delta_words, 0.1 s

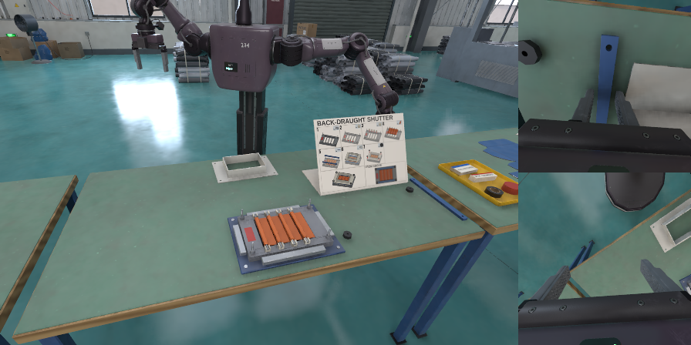R -425 237 1141, 0 100 0, 97 0 -26, 110. L 560 630 1164, -15 99 -4, 27 0 -96, 33. Base. Camera 1449, 2 54 84, 100 -3 0

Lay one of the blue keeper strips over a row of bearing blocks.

R right 0 L down 6 tipaway 0 B500500500
